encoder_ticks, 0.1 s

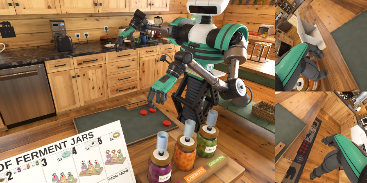R joints 93 64 -72 121 -110 88 -122, 432 -214 1272, -1 -1 -100, 100 -7 0, 96, tips 15 -12 123, 21 106 124, 4 106 125, -13 107 122, -28 104 102. L joints 38 32 -16 100 30 -91 20, 538 264 1148, 0 -1 -100, -100 -2 0, 40, tips 15 -20 124, 24 -74 125, 6 -75 125, -10 -40 66, -21 -39 59. Torso joints 420. Base. Camera 966 781 1547, -47 -75 -46, -85 53 1
3103,2781,1223,3427,796,3054,665,96,15,-12,123,21,106,124,4,106,125,-13,107,122,-28,104,102,2476,2410,1865,3181,2392,1011,2276,40,15,-20,124,24,-74,125,6,-75,125,-10,-40,66,-21,-39,59,420,0,0,2048

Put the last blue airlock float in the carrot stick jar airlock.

3103,2782,1223,3427,795,3054,665,96,15,-12,123,21,106,124,4,106,125,-13,107,122,-28,104,102,2419,2396,1840,3264,2382,1006,2301,40,15,-20,124,24,-74,125,6,-75,125,-10,-40,65,-21,-39,59,420,0,0,2048
